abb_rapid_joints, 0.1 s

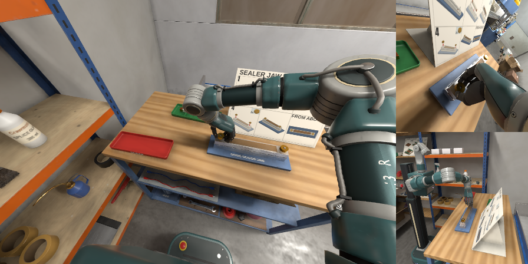R joints 106 9 -112 96 87 -103 153, 507 0 87, 1 1 -100, 33 -94 0, 21, tips 16 30 124, 22 66 126, 4 65 125, -13 63 121, -28 65 109. Torso joints 600. Base. Camera 131 16 519, 65 14 -75, 21 -98 0
MoveAbsJ [106.3,9.5,-111.9,96.1,87.5,-102.6,152.9], vmax, fine, tool0;
g_MoveTo 20.7;
Set_thumb [15.7,30.1,124.4];
Set_index [21.6,66.2,125.5];
Set_middle [3.8,65.4,124.7];
Set_ring [-12.6,63.1,121.4];
Set_little [-28.0,65.1,109.2];
Set_torso [600.4];
Set_base [0.0,0.0,0.0];

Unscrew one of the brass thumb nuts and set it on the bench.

MoveAbsJ [106.5,9.6,-112.1,96.6,86.6,-102.4,151.8], vmax, fine, tool0;
g_MoveTo 4.1;
Set_thumb [22.2,75.0,96.8];
Set_index [19.9,39.1,113.6];
Set_middle [4.7,53.9,119.7];
Set_ring [-12.6,63.8,121.4];
Set_little [-28.0,65.6,109.2];
Set_base [0.0,0.1,0.0];
